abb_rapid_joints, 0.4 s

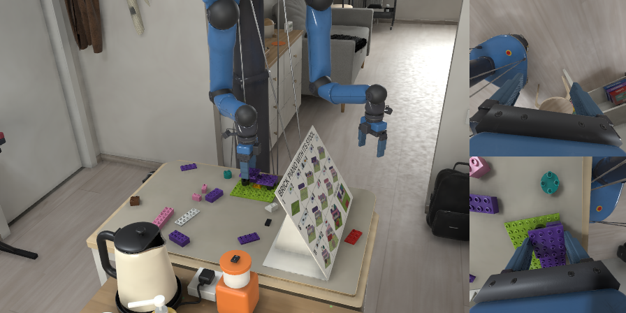R joints 12 -24 127 0 -103 -51, 279 -260 66, 0 0 -100, -62 78 0, 63. L joints -1 -2 109 0 -107 -93, 420 213 72, 0 0 -100, 100 -6 0, 94. Torso joints 735. Base. Camera 1527 -988 938, -77 41 -49, 50 86 -6
T_ROB_R: MoveAbsJ [12.3,-24.0,127.3,-0.1,-103.4,-50.9], vmax, fine, tool0;
T_ROB_R: g_MoveTo 62.7;
T_ROB_L: MoveAbsJ [-0.5,-1.8,109.3,-0.2,-107.2,-92.7], vmax, fine, tool0;
T_ROB_L: g_MoveTo 94.0;
Set_torso [734.6];
Set_base [0.0,0.0,0.0];

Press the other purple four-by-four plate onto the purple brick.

T_ROB_R: MoveAbsJ [12.1,-24.1,127.1,0.0,-103.1,-50.7], vmax, fine, tool0;
T_ROB_R: g_MoveTo 52.9;
Set_base [0.0,0.1,0.0];
